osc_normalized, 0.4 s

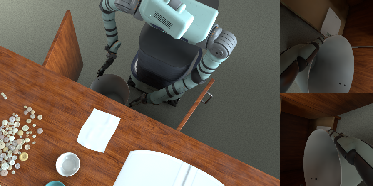R 326 -272 332, 76 63 12, 52 -48 -71, 28, tips 47 87 62, 21 122 79, 3 135 78. L 409 -124 336, -6 -100 2, -59 6 81, 29, tips 47 -87 63, 21 -123 79, 3 -134 78. Camera 981 136 2067, -34 -10 -93, -43 90 6

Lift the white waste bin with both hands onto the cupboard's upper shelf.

[0.024, 0.159, 0.452, -0.158, -0.305, 0.057, 0.66, 0.000, 0.000, 0.000, 0.004, -0.003, 0.008, -0.002, -0.024, 0.023, -0.034, 0.186, 0.467, -0.107, -0.353, 0.044, 0.70, 0.000, 0.000, 0.000, 0.010, 0.020, 0.018, 0.001, 0.024, 0.017]
